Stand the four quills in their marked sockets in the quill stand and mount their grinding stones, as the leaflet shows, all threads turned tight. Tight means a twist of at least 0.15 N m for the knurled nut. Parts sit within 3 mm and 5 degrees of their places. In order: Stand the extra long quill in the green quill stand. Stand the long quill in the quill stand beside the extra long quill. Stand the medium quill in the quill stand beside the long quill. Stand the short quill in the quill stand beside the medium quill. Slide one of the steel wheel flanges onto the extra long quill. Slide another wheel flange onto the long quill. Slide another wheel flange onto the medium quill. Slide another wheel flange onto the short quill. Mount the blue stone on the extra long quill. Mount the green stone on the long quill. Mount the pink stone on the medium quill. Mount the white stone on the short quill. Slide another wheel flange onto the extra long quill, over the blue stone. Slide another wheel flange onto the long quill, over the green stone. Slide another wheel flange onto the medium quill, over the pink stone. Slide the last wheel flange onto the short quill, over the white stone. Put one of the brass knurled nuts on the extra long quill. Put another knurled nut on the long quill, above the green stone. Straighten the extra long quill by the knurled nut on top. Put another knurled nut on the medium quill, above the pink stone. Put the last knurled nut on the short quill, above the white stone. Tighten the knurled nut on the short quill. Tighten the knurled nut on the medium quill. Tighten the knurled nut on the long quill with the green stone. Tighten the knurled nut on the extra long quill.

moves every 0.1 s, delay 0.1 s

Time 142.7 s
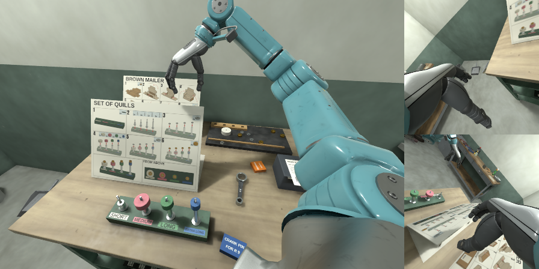C536 R491542374499600499401499485061t515509624i524585625m506585625e560531342 L383576259500600500572500430096t515512623i521394624m504394625e390572185 E454536

R535518540501518499500
R535522538500517500500
R536525536500516500500
R536528534501515500500e518507495
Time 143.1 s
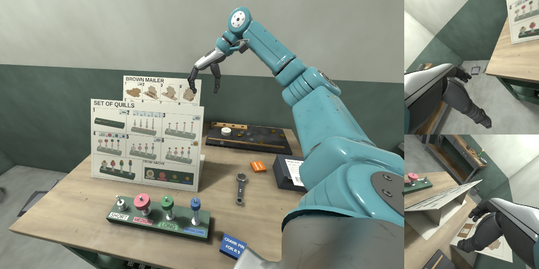C536 R506551390499600499401499510061t515509624i524585625m506585625e568535341 L383576259500600500572500430096t515512623i521394624m504394625e390572185 E454536

R534530532501514499500e516506494
R532533529501513499500e513506496
R529536527500512500500
R527538525500511500500
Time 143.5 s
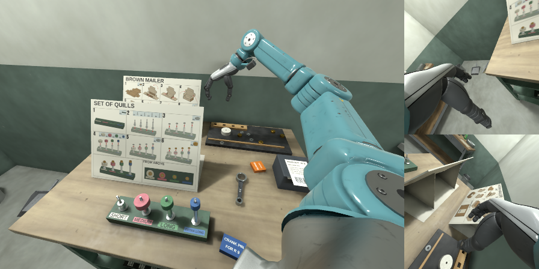C536 R520565403499600499404500529061t515509624i524585625m506585625e573538339 L383576259500600500572500430096t515512623i521394624m504394625e390573185 E454536

R524540522501511500500
R521542519501510499500
R516544515501509499500
R512546511500508500500
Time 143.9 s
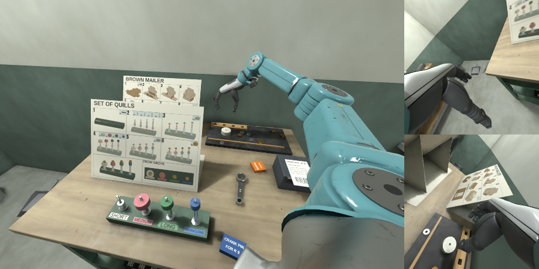C536 R529583412500600500410500543061t515509624i524585625m506585625e575542338 L383576259500600500572500430096t515512623i521394624m504394625e390572185 E454536

R508547507500508500500
R504546504501508500500
R501541501501506500500
R501533500500505500500
